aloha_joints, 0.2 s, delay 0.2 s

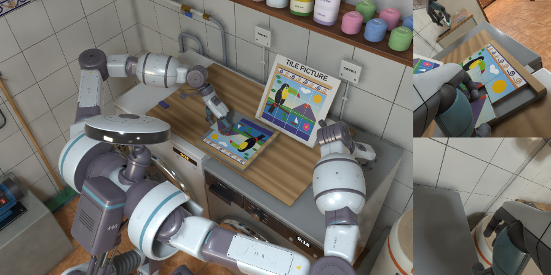R joints 147 78 -98 114 64 -89 74, 700 -496 145, 0 1 -100, 77 -64 0, 37, tips 22 19 142, 23 98 144, 9 55 93. L joints 136 54 -103 114 117 -51 -38, 643 102 28, 0 -2 -100, -4 100 -2, 32, tips 22 -21 139, 24 -91 137, 9 -56 78. Torso joints 290. Base. Camera -248 -791 1314, 46 51 -73, 68 -73 -8
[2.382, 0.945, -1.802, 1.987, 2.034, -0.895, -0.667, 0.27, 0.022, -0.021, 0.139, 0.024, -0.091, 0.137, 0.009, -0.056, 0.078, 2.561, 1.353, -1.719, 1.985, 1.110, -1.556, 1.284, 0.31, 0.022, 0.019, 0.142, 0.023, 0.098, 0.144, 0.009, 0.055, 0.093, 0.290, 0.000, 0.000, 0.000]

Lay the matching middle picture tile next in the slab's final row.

[2.391, 0.940, -1.798, 1.988, 2.032, -0.913, -0.658, 0.28, 0.020, -0.020, 0.140, 0.023, -0.092, 0.139, 0.009, -0.056, 0.078, 2.562, 1.353, -1.719, 1.986, 1.110, -1.557, 1.284, 0.31, 0.022, 0.018, 0.143, 0.023, 0.097, 0.144, 0.009, 0.055, 0.092, 0.290, 0.000, 0.000, 0.000]
